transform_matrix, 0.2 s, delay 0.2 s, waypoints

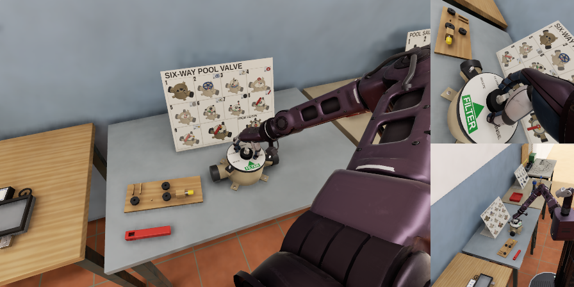R 401 -401 921, 0 0 -100, 94 33 0, 50, tips 13 7 105, 20 70 105, 6 70 105, -9 36 48, -19 35 44. Base. Camera 113 -51 1461, 53 -40 -75, -61 -79 0
matrix: -0.332 0.943 0.002 0.401 0.943 0.332 -0.001 -0.401 -0.002 0.002 -1.000 0.921; gripper: 0.050; thumb: 0.013 0.007 0.105; index: 0.020 0.070 0.105; middle: 0.006 0.070 0.105; ring: -0.009 0.036 0.048; little: -0.019 0.035 0.044
base: 0.000 0.000 0.000

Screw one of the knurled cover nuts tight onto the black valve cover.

matrix: -0.324 0.946 -0.003 0.401 0.946 0.324 0.002 -0.401 0.003 -0.002 -1.000 0.959; gripper: 0.052; index: 0.020 0.072 0.105; middle: 0.006 0.072 0.105; ring: -0.009 0.034 0.055; little: -0.018 0.033 0.048
